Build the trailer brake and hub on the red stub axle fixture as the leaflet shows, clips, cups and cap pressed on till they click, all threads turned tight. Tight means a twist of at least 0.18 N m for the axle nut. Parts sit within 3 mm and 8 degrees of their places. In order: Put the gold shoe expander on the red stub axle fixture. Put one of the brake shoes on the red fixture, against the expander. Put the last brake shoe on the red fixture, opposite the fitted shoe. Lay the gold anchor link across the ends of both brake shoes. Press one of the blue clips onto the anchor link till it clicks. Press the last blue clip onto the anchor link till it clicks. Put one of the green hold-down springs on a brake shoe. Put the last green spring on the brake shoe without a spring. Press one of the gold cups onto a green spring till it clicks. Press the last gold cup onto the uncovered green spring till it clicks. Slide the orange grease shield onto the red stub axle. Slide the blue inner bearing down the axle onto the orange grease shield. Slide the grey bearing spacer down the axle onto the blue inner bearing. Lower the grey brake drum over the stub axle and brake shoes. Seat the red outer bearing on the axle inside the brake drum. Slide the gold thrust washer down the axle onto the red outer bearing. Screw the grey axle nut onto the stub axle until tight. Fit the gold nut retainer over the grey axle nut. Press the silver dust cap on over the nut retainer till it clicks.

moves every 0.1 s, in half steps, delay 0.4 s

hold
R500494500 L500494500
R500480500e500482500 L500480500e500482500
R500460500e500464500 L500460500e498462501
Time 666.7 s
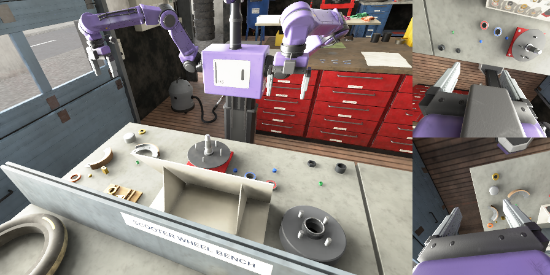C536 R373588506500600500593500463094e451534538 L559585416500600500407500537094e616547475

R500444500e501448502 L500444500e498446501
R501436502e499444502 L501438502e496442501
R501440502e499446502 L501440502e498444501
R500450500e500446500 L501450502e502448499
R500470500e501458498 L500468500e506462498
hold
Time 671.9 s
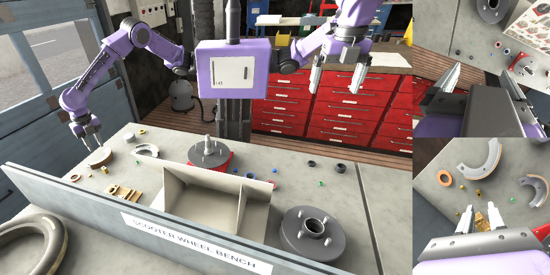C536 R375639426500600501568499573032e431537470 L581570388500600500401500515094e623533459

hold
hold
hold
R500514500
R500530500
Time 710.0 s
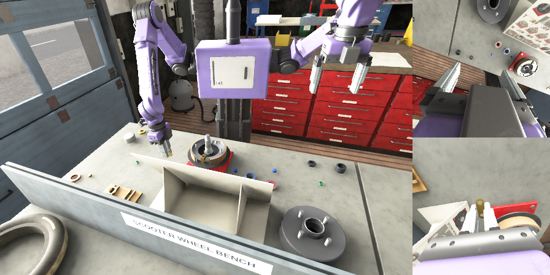C536 R450649426510599495535501594017e446525476 L581570388500600500401500515094e623533459

R623452542504502506500e589476564
R625456540504502506500e578484559
R623470538504500506500e551494537
R594516528504500504500e523510484
R561564518504502504500e510528433
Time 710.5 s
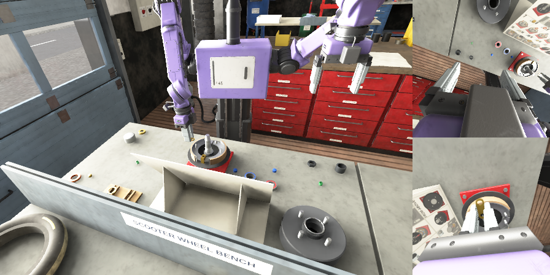C536 R474640439506600497536501593017e465515488 L582570388500600500401500515094e623533459

R529584508e504536416
R512572501
R504540498
R502518502
hold
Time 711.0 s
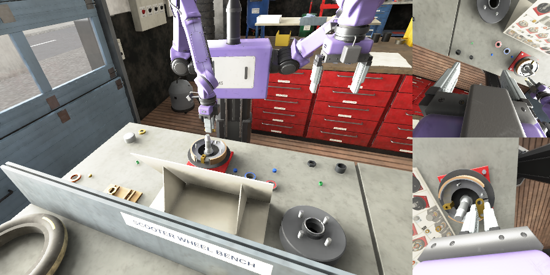C536 R495638446500600499537500593017e476515492 L582570389500600500401500515094e623533459

hold
hold
hold
hold
R498502500
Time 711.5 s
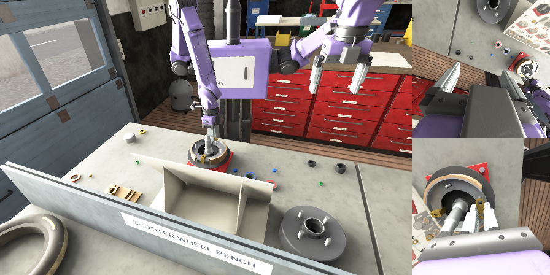C536 R497647447500600500538500593017e477519483 L582570388500600500401500515094e623533459

R498504500500498500500
R498510498
R500514498
R500518498
R500520500
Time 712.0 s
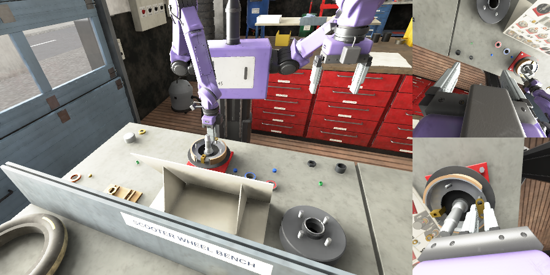C536 R497648447500600500538500593017e477519482 L582570388500600500401500515094e623533459

R500520500
R500518500
R500512500
hold
hold
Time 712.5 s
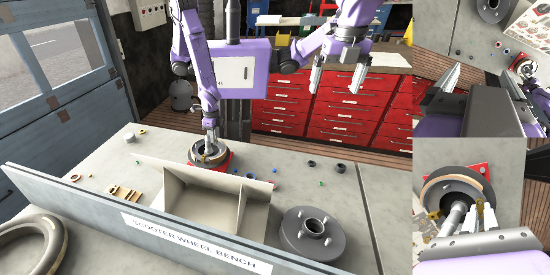C536 R497651446500600500537500593017e478521480 L581570388500600500401500515094e623533459

hold
R500500500500500500510
R500500500500500500509
hold
hold
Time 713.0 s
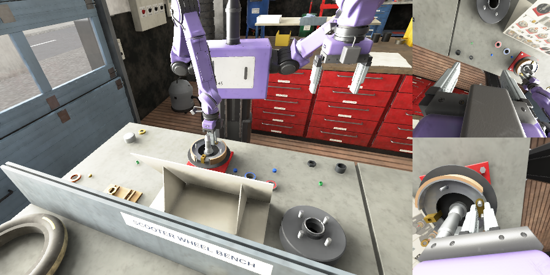C536 R497653446500600500537500593017e479522478 L581570388500600500401500515094e623533459

R498492500
R498476502
R500458500500492500500
R500440502500476500500
R504436496500456500500
R509442489500440500500
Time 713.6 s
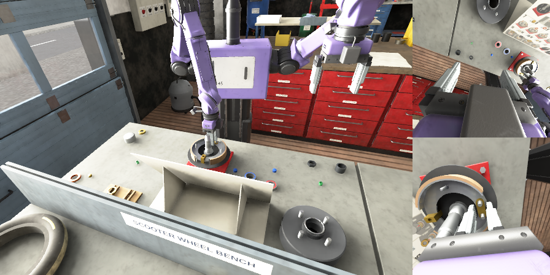C536 R497652446500600500537500593026e479522478 L582570388500600500401500515094e623533459

R515460479500430502507
R520480473500424502500
R524498466500422500500
R530508462502422500500
R533512456500424500500
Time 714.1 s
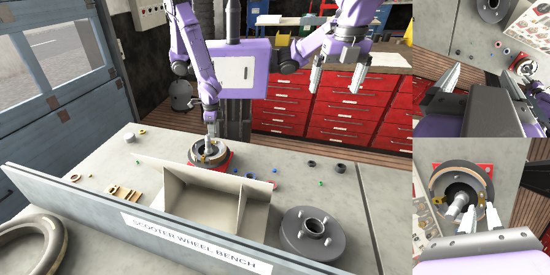C536 R498641445500600500513500599028e472517485 L581570388500600500401500515094e623533459

R535512454500424500500
R535512454500424500500
R535512454500424500500
R535512454498424498500
R535512454498424498500
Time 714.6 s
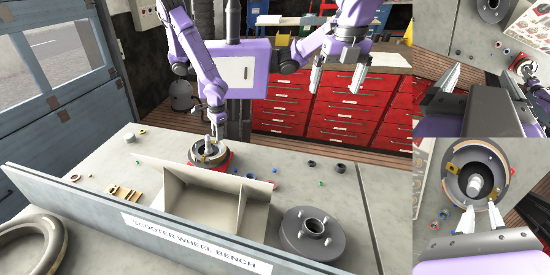C536 R503641438500600501458499591033e466521478 L581570388500600500401500515094e623533459

R535512454500424498500
R535512454500424500500
R535512456500424500500
R531510458498424500500
R530514462498424498500
